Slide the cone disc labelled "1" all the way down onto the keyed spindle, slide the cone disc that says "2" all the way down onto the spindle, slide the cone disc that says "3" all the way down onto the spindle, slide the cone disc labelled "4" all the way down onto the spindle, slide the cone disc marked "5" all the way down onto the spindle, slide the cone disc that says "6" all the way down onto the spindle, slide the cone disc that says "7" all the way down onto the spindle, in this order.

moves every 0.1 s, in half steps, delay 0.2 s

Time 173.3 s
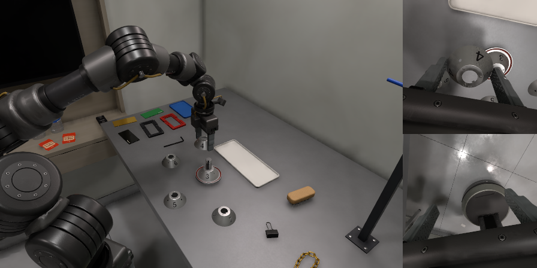C534 R460629299500600500460500408110e402541270 L503648440500600500552500414074e460552399

L510538447500492500500
L504542478498496501500
L500530496
hold
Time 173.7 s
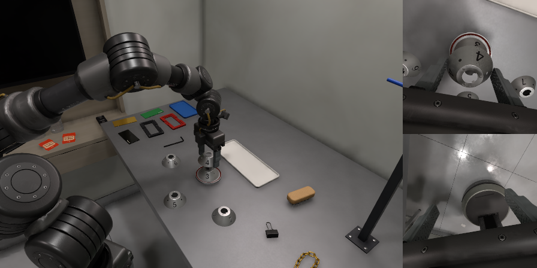C534 R460629299500600500460500408110e402541270 L505655428500600500558500418074e462555390

hold
hold
hold
hold
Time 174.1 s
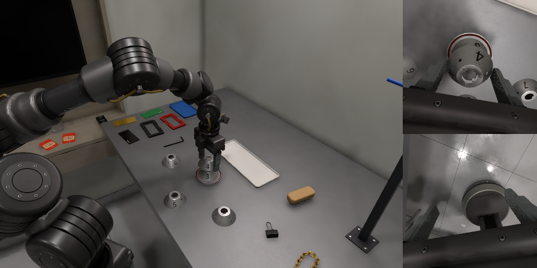C534 R460629299500600500460500408110e402541270 L505656427500600500558500418074e462556391

L501502502
L500504500
L500508500
L500508500
